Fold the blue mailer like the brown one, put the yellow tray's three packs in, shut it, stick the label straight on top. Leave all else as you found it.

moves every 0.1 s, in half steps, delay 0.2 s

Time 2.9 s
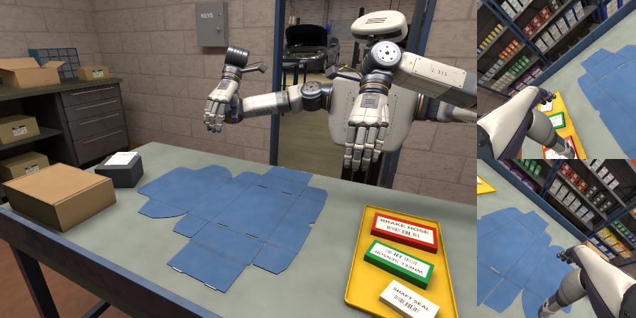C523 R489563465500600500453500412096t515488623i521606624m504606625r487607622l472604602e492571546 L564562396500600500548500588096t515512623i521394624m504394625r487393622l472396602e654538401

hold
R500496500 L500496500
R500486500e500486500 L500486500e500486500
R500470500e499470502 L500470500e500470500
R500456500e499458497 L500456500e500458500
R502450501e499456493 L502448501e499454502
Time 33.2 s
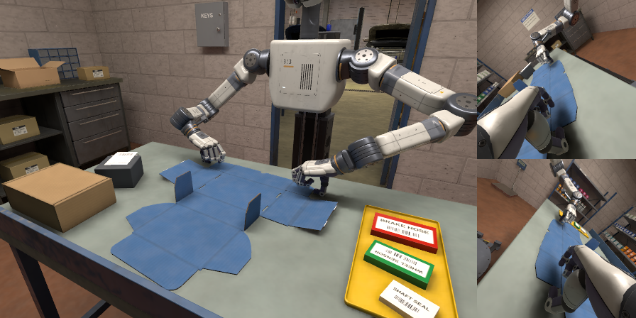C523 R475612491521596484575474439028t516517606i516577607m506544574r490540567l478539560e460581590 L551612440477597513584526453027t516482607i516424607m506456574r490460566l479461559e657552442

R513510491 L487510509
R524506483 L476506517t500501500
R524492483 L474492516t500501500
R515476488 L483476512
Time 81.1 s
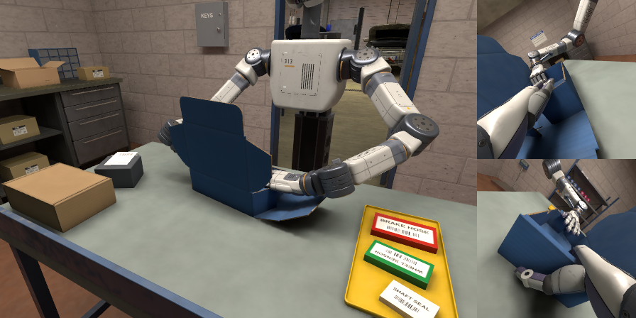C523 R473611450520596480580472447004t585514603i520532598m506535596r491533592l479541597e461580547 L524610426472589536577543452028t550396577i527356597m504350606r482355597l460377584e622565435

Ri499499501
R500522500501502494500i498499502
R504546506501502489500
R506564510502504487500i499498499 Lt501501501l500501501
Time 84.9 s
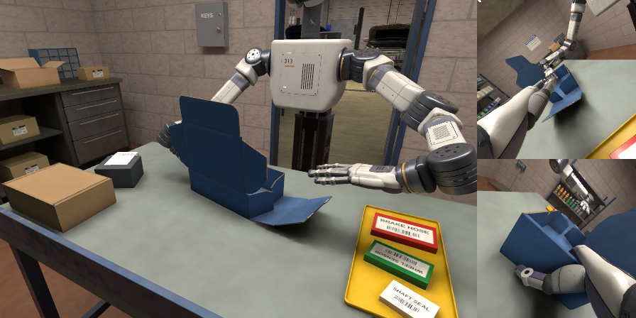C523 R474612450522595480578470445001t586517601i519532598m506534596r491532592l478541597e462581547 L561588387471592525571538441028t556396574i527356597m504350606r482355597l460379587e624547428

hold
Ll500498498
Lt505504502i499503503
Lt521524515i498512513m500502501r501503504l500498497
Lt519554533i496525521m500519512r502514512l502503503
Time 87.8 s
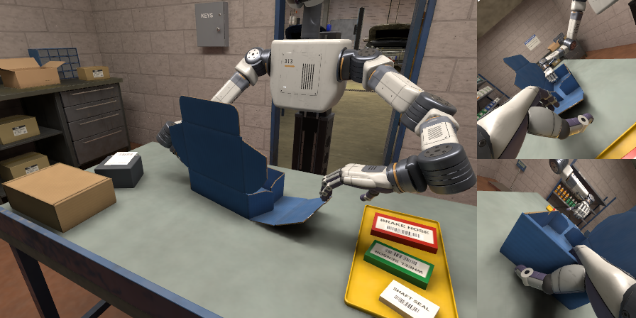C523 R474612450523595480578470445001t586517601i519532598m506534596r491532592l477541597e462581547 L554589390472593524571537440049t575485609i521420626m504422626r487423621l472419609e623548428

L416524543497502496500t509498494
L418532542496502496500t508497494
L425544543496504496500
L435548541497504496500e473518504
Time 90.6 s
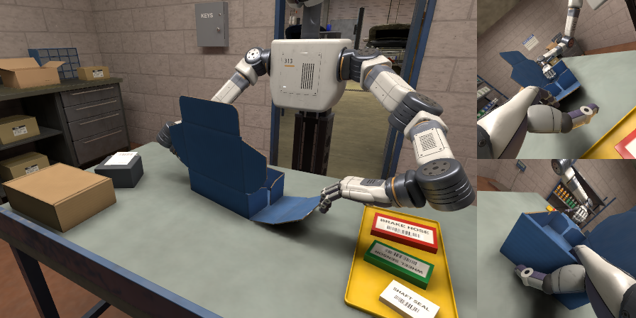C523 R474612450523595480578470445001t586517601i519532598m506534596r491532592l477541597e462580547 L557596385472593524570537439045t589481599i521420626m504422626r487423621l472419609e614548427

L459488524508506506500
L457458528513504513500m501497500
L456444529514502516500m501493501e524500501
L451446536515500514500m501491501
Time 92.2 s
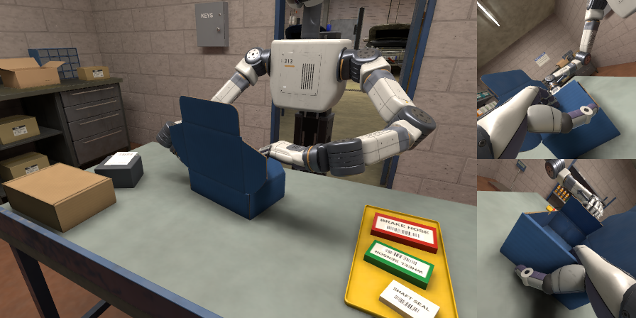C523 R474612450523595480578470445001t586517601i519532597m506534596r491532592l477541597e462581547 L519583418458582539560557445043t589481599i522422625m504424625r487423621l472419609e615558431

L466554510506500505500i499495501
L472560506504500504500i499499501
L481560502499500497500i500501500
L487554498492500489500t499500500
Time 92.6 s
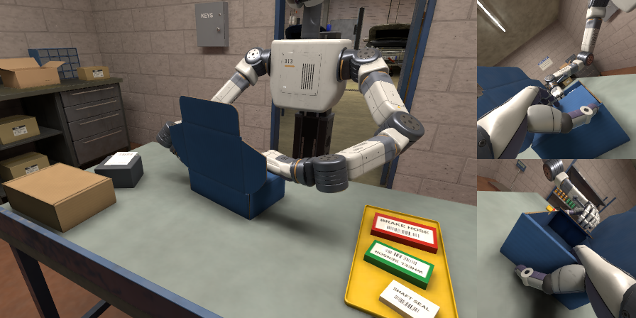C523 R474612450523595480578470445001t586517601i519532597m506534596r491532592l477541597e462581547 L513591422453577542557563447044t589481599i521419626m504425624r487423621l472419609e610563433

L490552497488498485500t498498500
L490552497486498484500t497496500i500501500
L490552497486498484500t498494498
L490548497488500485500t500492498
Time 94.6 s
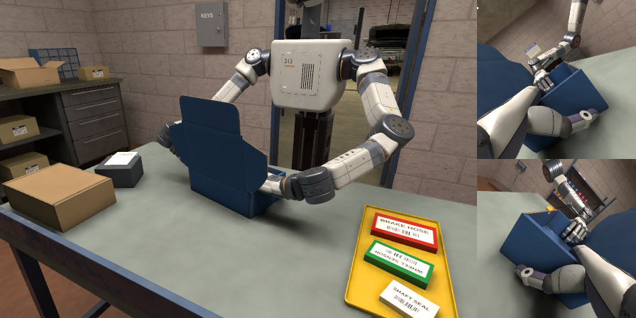C523 R474612450523595480578470446001t586517602i520532598m506534596r491532592l478541597e462581547 L511608423465588532564547439029t584486603i522452618m504432627r487452612l476451604e605565435

Ri499498497 Li499512491l505510493
Lt501491499i500512490l505509492
Ri500499499l501500499 Lt501490500i500511490r500506495
Ri500498499l500500498 Lt501488501i499511490r500506494l503504495
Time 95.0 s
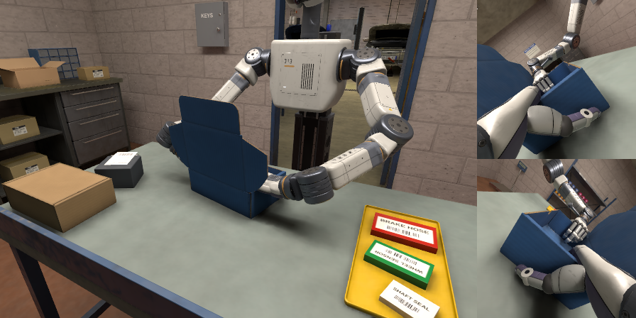C523 R474612450523595480579470446001t586517602i519532598m506534596r491532592l479542598e462581547 L511608423465588532564547439025t587487601i520461611m504432627r490460605l479459599e604565435

Ri501498499l501500497
Ri501497499l501500499 Lt500496498i500500499m500500499l501499500
Ri501497498l501500501 Lt502498496i500499498m500511498r501502498l501499501
Lt503498494m501515494r501503498l501499502
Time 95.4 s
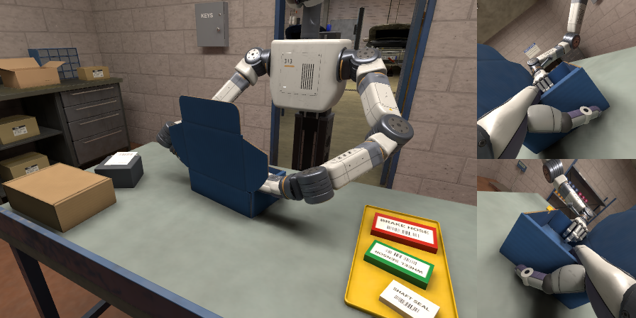C523 R474612450523595480578470446001t586517601i520532598m506534596r491532592l478541596e462581547 L511608423466588532564547439021t589485601i520465608m504432627r490463602l479462596e605565435

Ri499500499 Lt501497496i500499497m501515493r502504497l501500501
Ri498500498 Lt502499496i499501498m501514492r502505496l502501499
Ri498501497l500500501 Lt503498497i499502499m500513491r502505494
Lt503496498i499504500m500512491r501505493
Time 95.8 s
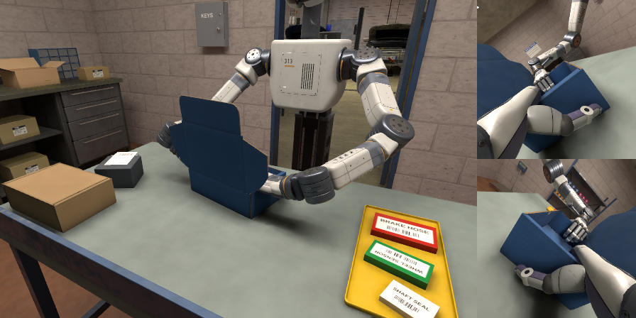C523 R474612450523595480579470446001t586517602i519532598m506534596r491532592l479541597e462581547 L511608422465588532565547440013t592485595i520463606m505449619r491464603l479461598e605565435

Ri499499497 Lt503492500i500505500m500508493r500505493
Ri500497498l501500499
hold
Ri501498501 Lt494500504i501497499m500501495r500499501l496501500
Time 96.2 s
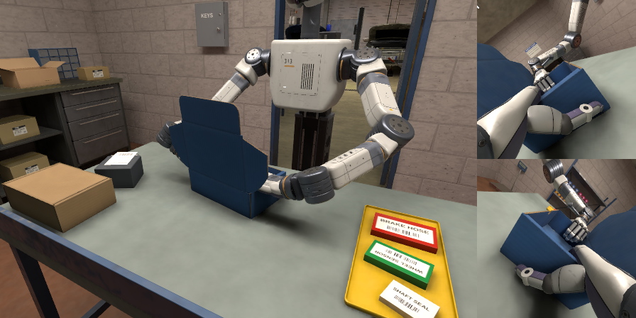C523 R474612450523595480579470446001t586517601i518533597m506534596r491532592l478541598e462581547 L511608423465588532565547440004t596483594i519466608m505461610r490465601l480461597e605565435

Ri502498501 Lt493501503i501495500l496500500
Ri502498501 Lt486497506i501493501r500499502l496498500
Ri502498500 Lt482493507i500497501l498497500
Ri500498498 L495508493t488490503i499502500r500502499l499498499
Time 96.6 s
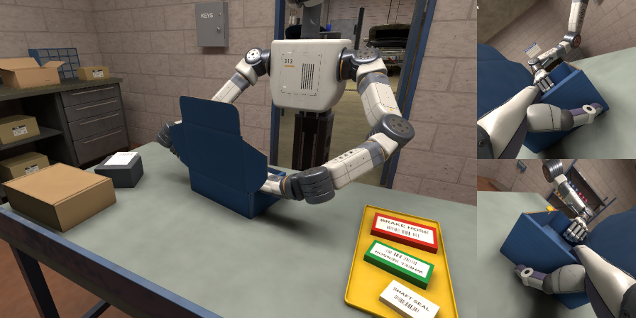C523 R474612450522595480578470446001t587517601i520532599m506534596r491532592l478541597e462581547 L511608423465588532565547440007t590485597i521462607m505462605r490463603l475462597e605565435

Ri499498497 L495514493499498497500t497488499i500504500r500503497l500501499
L492522494497498496500
L495524493495496493500
L497528492494496490500t494501510i499503498m500502499l504504499
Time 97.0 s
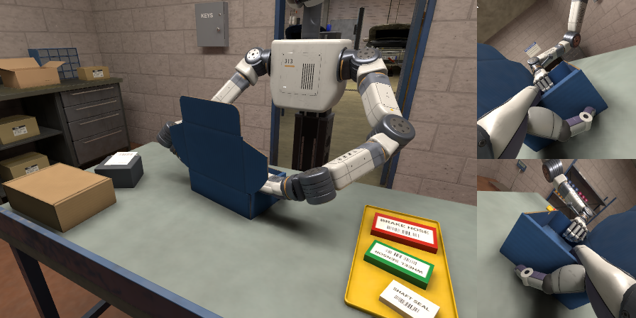C523 R474612450522595480578470446001t587517601i520531599m506534596r491532592l478541597e462581547 L512609422466589531565546439005t583482599i520463609m505462606r490462604l476457598e605565435

L498534490494496490500t494499511i499504496r501505495
L500538491497496492500t494498510i499506494m501503498r502507493e503500499
L503542490t493495507i498506493m501503498r503508491l502503499
L502550492t490494506m501503497r503508490l503503498
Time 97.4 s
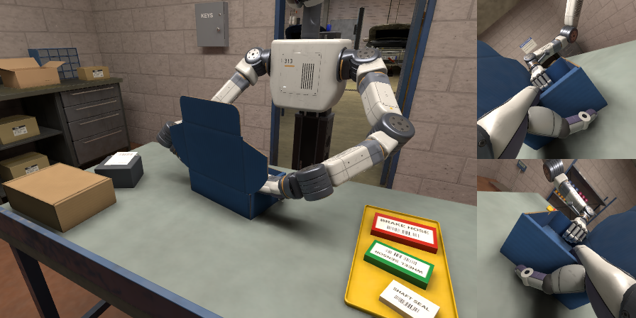C523 R474612450522595480578470446001t586517602i520532599m506534596r491532592l478541597e462580547 L511610422469591526567540437008t582486606i520464608m505462606r490462603l479460598e605564435

L502556492502496496500t488497505i498506494r502508490l503503498
L502558492
L502558492
hold
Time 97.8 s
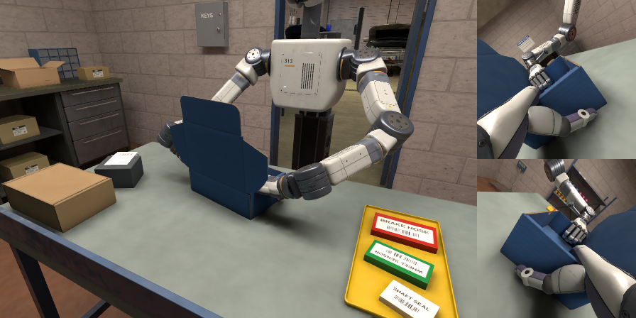C523 R474612451523595480578470446001t586517602i520532599m506534596r491532592l478541597e462580546 L511611422471592525567538436005t582485604i519465606m506463604r491464601l480462597e603563434

hold
R499522506t497500503i500500499l501500500
R499488506t499500501 L505556491
R497476501t502499498i500501500m500501500r500501500l500501500 L505556491
R496470496497502492500t504497497i500501500m500503501r500502501l499503501
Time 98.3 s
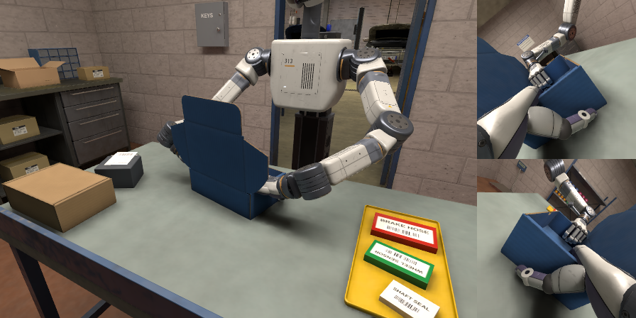C523 R475612452523596482578471445001t583517604i520533600m506534596r491532592l478541597e462581548 L511611422471592525567538436005t583485603i519465606m506464604r491464601l480462597e604563434

R496452496t501493501i500505504m500506504r499506504l499505502
R496428494499504497500t474478515i501536523m499535522r496541524l499523512
R499426497499516497500t457476519i503572521m498550527r497573526l495551509
R502442501499528497500t446480517i500556517m499549522r499555521l496547504 Lt482504512i501498502m499497502r499500501l500497500
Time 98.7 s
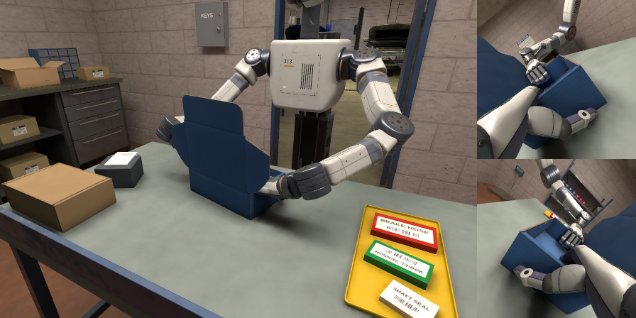C523 R475602452526594480577467445011t586512603i520537604m506539599r490537596l476545599e460579548 L511611421471592525568538437004t583484603i519466606m506464604r491464601l480463597e604563434

R502454505497536496500t462490507i499535501m500532508r501528505l496535494 Lt482501513i501497503m499496503r499499502l499496501
R500454504497538496500t473496502m500523501r500509499l501515494e487500552 Lt482497513i501497504m499495504r499499503l499495501
R498454504497538496500t484499501i500505499r500507499 Lt482496513m500499501l501498501
R496454503496538498500t489500500m500509499r500507499l501506497 Lt483499512i500501500m500502499r500502499l502501500
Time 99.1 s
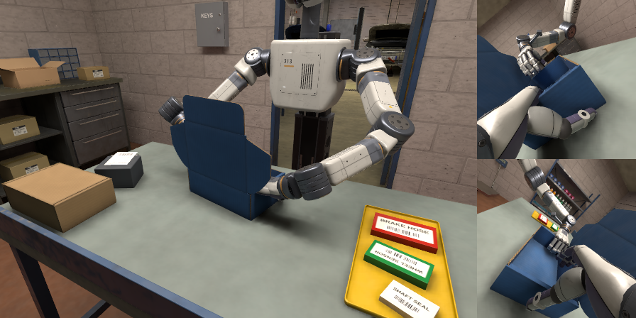C523 R475590454523594475567466434092t533488623i521600626m504591626r488598623l472594608e458579554 L511611421471593525568538437006t582484604i520464608m505462605r490463602l478461597e605563434

R496456503496538498500m500504500 Lt484504512i500503498r501504495
R497456501499538497500t497500500i500501500r500502500
R496454500499538497500
R496454498497538496500
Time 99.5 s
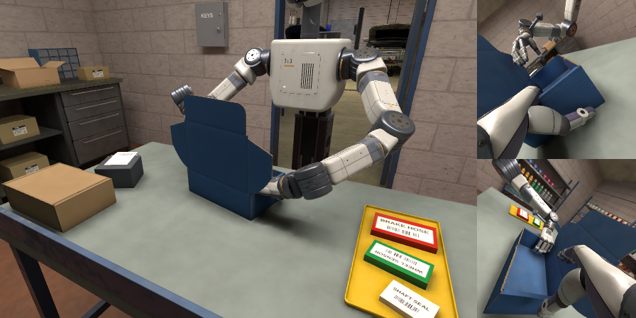C523 R475578456515593466543462418096t516488623i521605624m504606625r488606622l472604603e455578564 L512611421473593524569537437004t583481606i520463610m505461606r490463604l478460598e604562434

R498454499496538498500 Lt477512510i499503496m501501498r500503497l503502499
R499454497498538499500 Lt477508510i499503495m501502497r500504496l503503498
R500454496499538497500 Lt477503509i499504495m501503497r501505494l504503497
R499454493499538497500 Lt482499507i498504494m501503497r501505493l503503497
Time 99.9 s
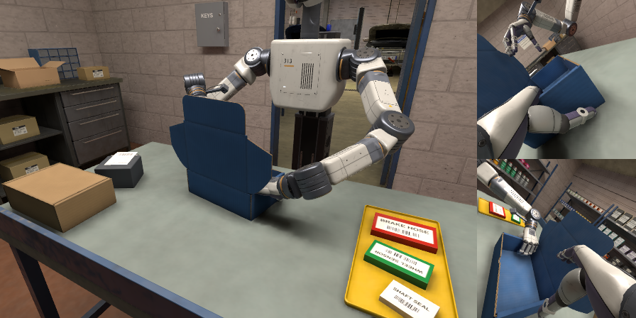C523 R475567458507592460520460411096t515488623i521604625m504606626r488607622l472603603e455577564 L511611421473593524569537437005t582483605i520464609m505462605r490463603l479461597e604563434

R497454492497538496500 Lt486502507i499505494m500502498r502505492
R499454488496538498500 Lt490509507i500505495m499501499r502506493l502501498
R503458472492536503500
R509460455487534507500
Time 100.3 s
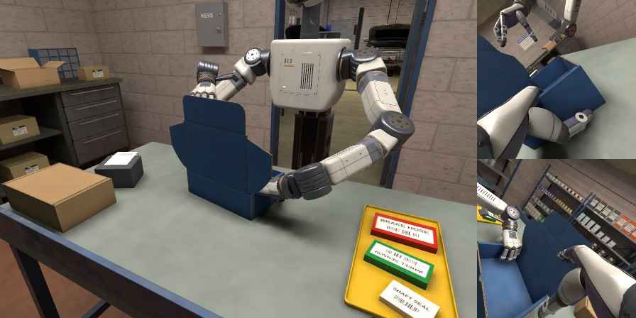C523 R475556458497591458494458410096t515488623i521604625m504606626r488607622l472603603e455577557 L511611421472593525569537438004t577483604i519465606m506463604r490464601l480463596e604563434

R510462445485534508500 Lt480504514i500500502m500499502r499500501l500498502
R512462441483534507500 Lt480500514i500500503m500498503r499500502l500497503
R508462439482534509500 Lt480499514i500500503m500497504r499500502l499496503
R507466438482534509500 Lt481505513
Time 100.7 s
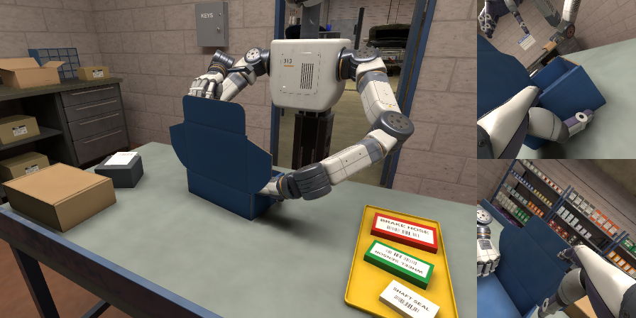C523 R477546451482586452475448418096t515488623i521604625m504606626r488607622l472603603e460576542 L511611421472593525569537438004t578483606i520464608m505463605r490463602l479461597e604562434

R501476431482534509500 Lt481513512i500504497m501500500r500503497l502500499
R497490422485534508500 Lt481523510i500505494m500501498r501505494l502502498
R492506418485534508500e522478448
R488518422485532508500e514476460 Lt481509509i500501497m500502498r501501498
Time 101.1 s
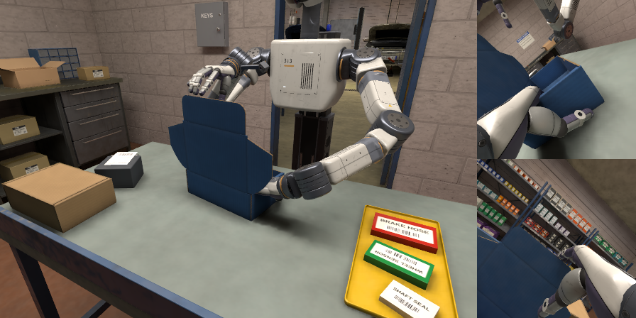C523 R479539440466577447460437434096t515488623i521604625m504606626r488607622l472603603e469574527 L512611421474593525569536438004t578481608i520463610m505461608r490463604l479459599e604562434

R489518447487520507500 Lt478510510i499501497m500501499r501501497
R494514472496508503500 Lt476509510i499502496
Lt477512511i499503495r501503495
Lt479517511i499505495m500501499r500504495
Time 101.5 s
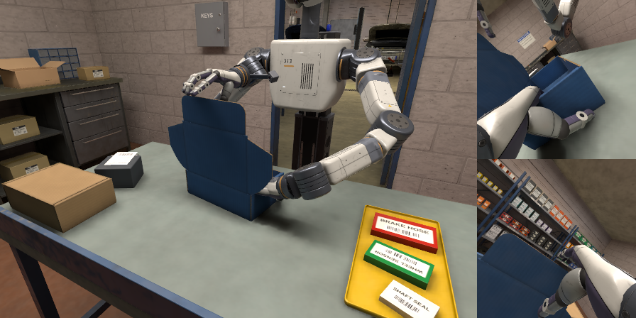C523 R477540429453571448453429448096t515488623i521604625m504606626r488607622l472603603e471571522 L511611421473593525570537438005t578483606i520463608m505462606r490463603l479461597e604562434

Lt484516509r500505495
hold
hold
R493508487
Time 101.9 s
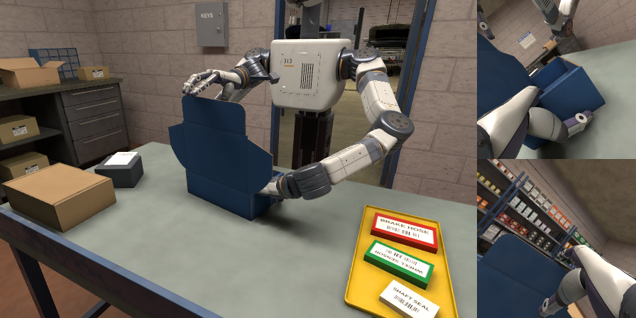C523 R477540429452571448452429448096t515488623i521604625m504606626r488607622l472603603e471571521 L511611421473593526570537439005t576484607i519464606m505463605r490464601l479461597e604562434

R492510485
hold
hold
hold
R501520489500494500500
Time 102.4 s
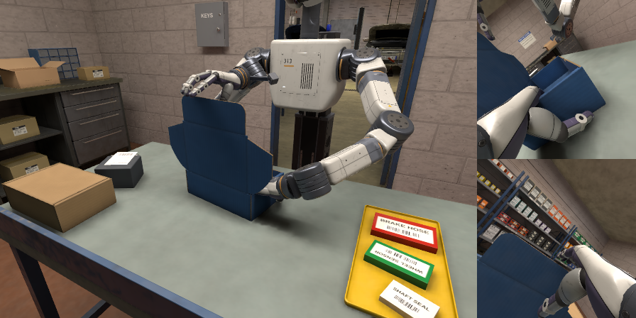C523 R476540428452571448452429448096t515488623i521604625m504606626r488607622l472603603e471571522 L511611421473593526570537439006t576485607i519464606m505463605r490464601l479461597e604562434

R506534492500488500500
R510540498
R512534506500496500500
R525528522496498504500
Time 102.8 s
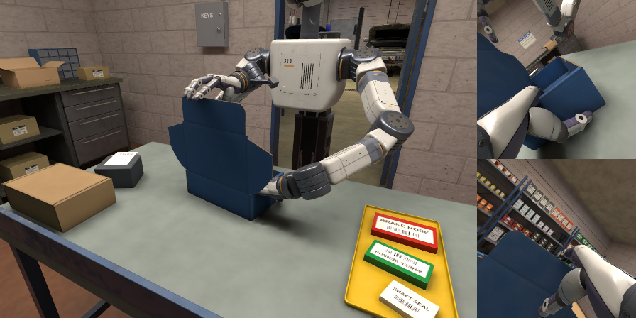C523 R478544429455570445455429446096t515488623i521604625m504606626r488607622l472603603e470574525 L511611421473593526570537439006t576485607i519465606m505463605r490464601l479461597e604562434

R533526537490500511500e498528535
R538530544483500516500e499534547
R536538540476500521500e499538555
R524542523472500524500e499536555
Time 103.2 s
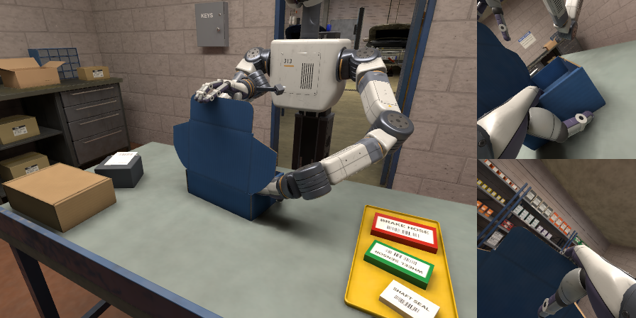C523 R484547436452564440460423450096t515488623i521607624m504606626r488607622l472603603e471578529 L511611421473593526570537439006t576485607i519465606m505463605r490464601l479461597e604562434

R507544504472500524500i500498501e495526549
R496548491472500524500e496518543
R492554485473500522500i500495502e497514537
R489558481480500517500i500492503
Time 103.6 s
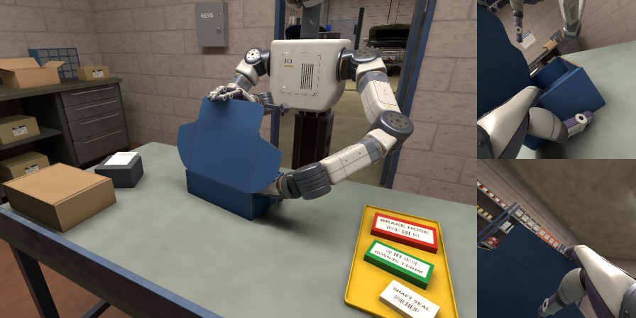C523 R489551442442538428476407471096t515488623i521611622m504606626r488607622l472605602e470585541 L511611421473593526570537439006t575485607i519464606m505463605r490464601l479461597e604563434

R485560477490500511500i500489504
R487560478501500503500i500488505
R494552486510500494500i500491503l499499500
R509552505519500485500
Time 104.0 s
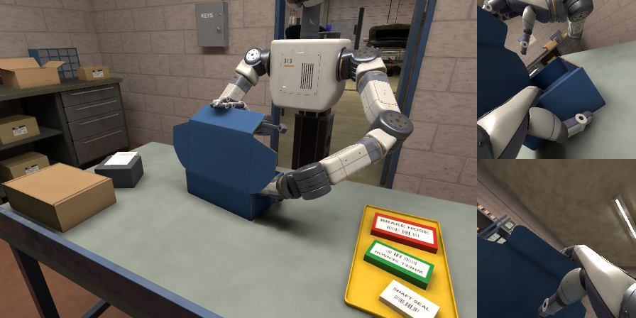C523 R488558440439524425485403481096t515488623i521607623m504606626r488607622l472604602e470587545 L511611421473593526570537439006t575485607i519465606m505463605r490464601l479461597e604562434

R519552516526500480500
R514550512531500475500e513514509
R504546497532500476500i500499501
R495536488523500485500i500498501
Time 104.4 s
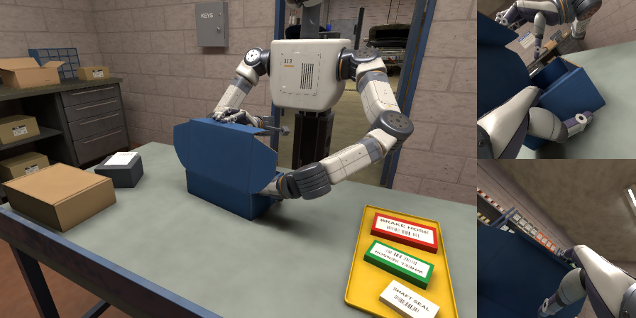C523 R491567444444542429473409468096t515488623i521603625m504607625r488607622l472601604e473590548 L511611421474593526570537439006t575485607i519465606m505463605r490464601l479461597e604562434

hold
R495516488506502496500
Rm500495501
Rm500494501
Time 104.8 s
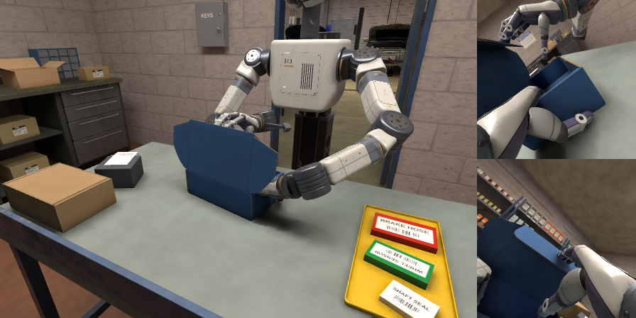C523 R492570445446551433468414460096t515488623i521606624m504610625r488607622l472601604e474591548 L511611421474593526570537439006t575485607i519465606m505463605r490464601l479461597e604563434

hold
R496496491m500493501 Lt491502506i500500501r500500501l501500500
R498464495m500493501 Lt500499500i500501500r500501500l500501500
R497440492m500495501e494484472 Lt500503500i500498501m500498501r500498500l499498500
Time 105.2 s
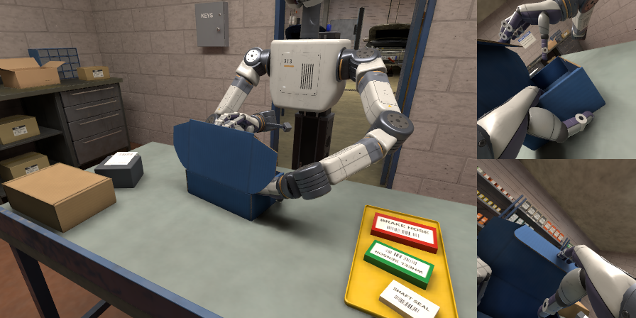C523 R492570445446552434467414460096t515488623i521605624m504607625r488607622l472601604e474591547 L511611421474593526570537439005t575484607i519464607m505463605r490464601l479461597e604563434

R488438483e490478466 Lt500506500i501497500m500496501r500497501l499498500
R480448472i500499500m500499500e490476466 L506538501t486517509i503479510m499479510r498480510l495488505
R475458465i500502500m500503500e490478470 L505504503t466532515i504454517m499458517r497452518l493470514
R464458473i500504499e480476481 L505484503t440538515i502444517m499450518r497446518l492449509
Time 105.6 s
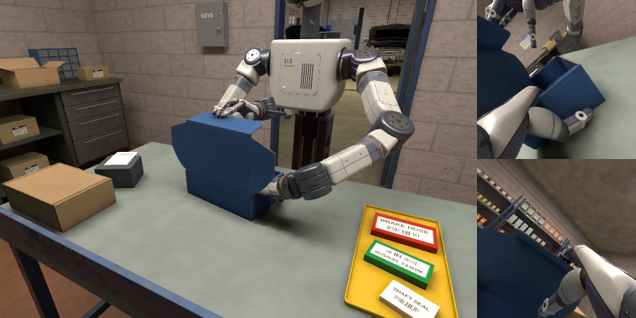C523 R491559444446553434467415459096t515488623i521602625m504603626r488607622l472601604e473588543 L511611420472593524569537438006t578482605i520461608m505460606r490461603l477459598e604563434

R445450493e464472500 L504480497t430536509i500460508m500463510r500464509l497456502
R427446517504498496500e448466519 L504476497t439524502i498478500m500477502r501479501l500473495
R416450529514496489500e437458531 L502456496t452512495i499491498m500486500r501488499l504487495
R413462539523492485500e436454542 L508422497t486500499m500490500r500490499
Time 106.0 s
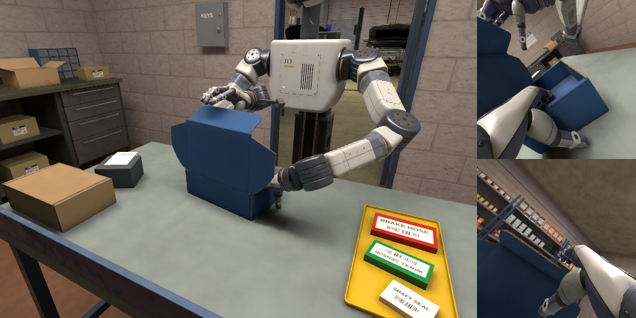C523 R481547442447554435466416458096t515488623i521605624m504606626r488607622l472601604e466581540 L512605421473593525570537439096t517517620i522403627m504406626r487406622l469406607e608560432

R415468553527490482500l500504498e435450552 L532400498t505494504i500497499l503495497
R416476560531490480500e436448560 L553406498500496500500t509492505l501497498
R416482556531490480500e442444561 L559420490501488498500t512493505r500499500
R412484550531490480500e449442561 L558448478503478495500
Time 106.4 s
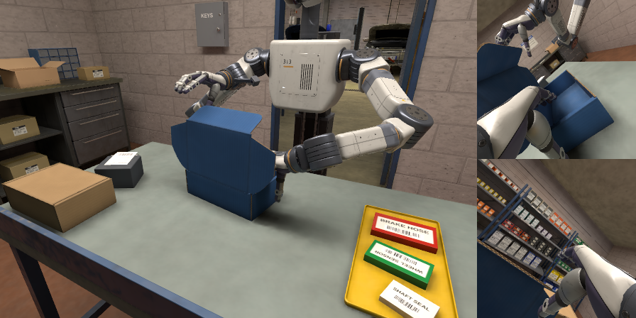C523 R465542450457569442461427444096t515488623i521605624m504606626r488607622l472602603e456574547 L516590420471592525569538439096t506516620i522397625m504396626r487396622l472400605e613556430

R412484550531490478500 L560476470504468493500
R414480551531490478500 L559498467505464491500
R411480551531490478500 L559508463505462491500
R431486539524492483500 L557514462503462490500
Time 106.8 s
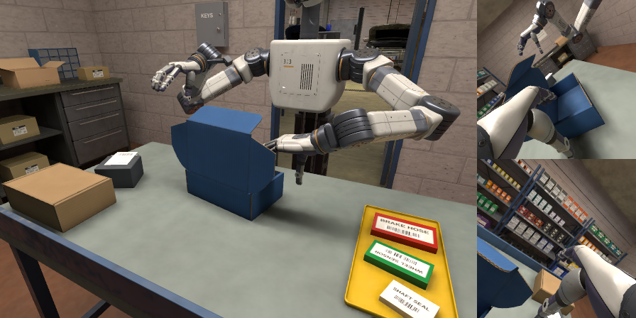C523 R448538461472585456456448427096t515488623i521605624m504606626r488607622l472605602e445562559 L528580415471593522580536452096t515511623i522397625m504396626r487395622l473400605e628550429

R463494519 L559514463503460490500e571478518
L564512467503462490500e571472520
L566510471503462490500
L566508475503462490500
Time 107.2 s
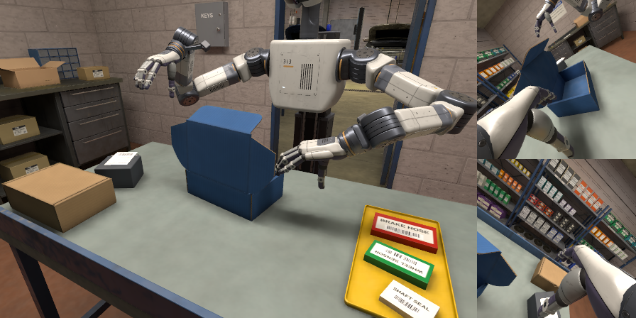C523 R437536468482593467455462419096t515488623i521605624m504606626r488607622l472605602e441554565 L542583407472595515593530480096t515510623i522397625m504396626r487395622l473400605e646546434

R500502500 L565504477503462490500
L565502477503462490500
L565504477503462490500
L567504478503460490500
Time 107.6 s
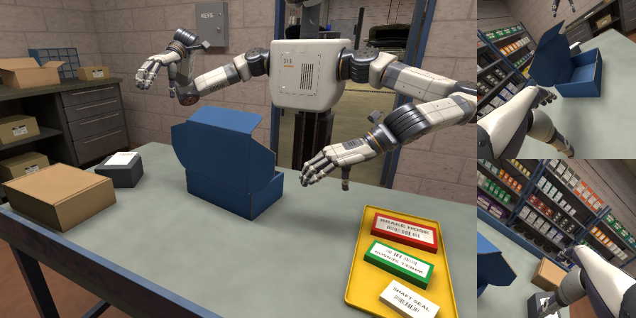C523 R437536468482593467455462419096t515488623i521605624m504606626r488607622l472605602e441554565 L555584402476596510597524507096t515510623i522397625m504396626r487395622l473400605e659540440

L568504476503460490500
L568504476504462488500
L566504475504462488500
L565502477503462490500
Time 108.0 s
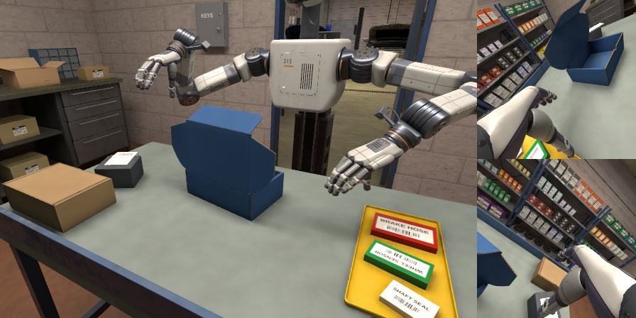C523 R437536468482593467455462419096t515488623i521605624m504606626r488607622l472605602e441554565 L568584397479598506593518531096t515510623i522397625m504396626r487395622l473400605e667535444

L565504477503462490500
L568504476503462490500
L566506475503462490500
L565512474501460489500
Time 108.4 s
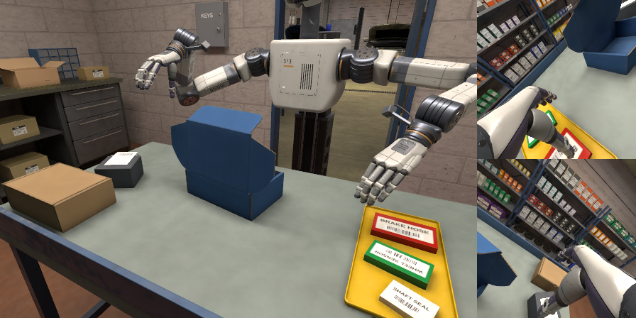C523 R437536468482593467455462419096t515488623i521605624m504606626r488607622l472605602e441554565 L582585393485599504583510555096t515510623i522397625m504396626r487395622l473400605e674529450

L559524476502460487500
L545540482504462488500
L523558489503462490500
L506554496502470492500
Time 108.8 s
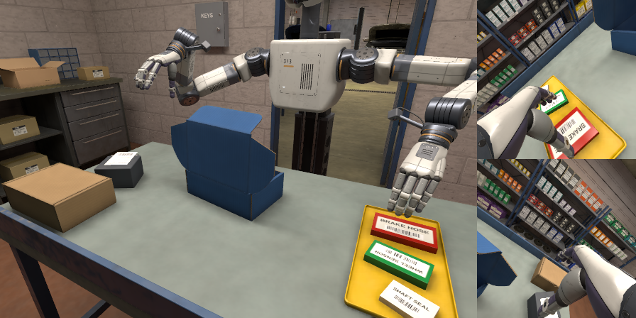C523 R437536468482593467455462419096t515488623i521605624m504606626r488607622l472605602e441554565 L595588388492600502565504576096t515510623i522397625m504396626r487395622l473400605e678526455

L498530499500484496500
hold
hold
hold
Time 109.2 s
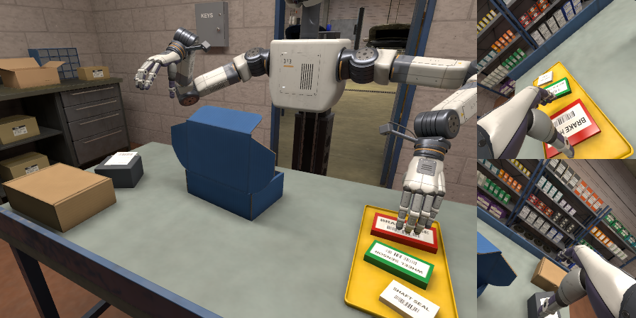C523 R437536468482593467455462419096t515488623i521605624m504606626r488607622l472605602e441554565 L596597387496600502551500586096t515510623i522397625m504396626r487395622l473400605e677528453

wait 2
R501500503 L502500501
R502498505 L504498502
R503494508 L504498504
R504494506 L504498504
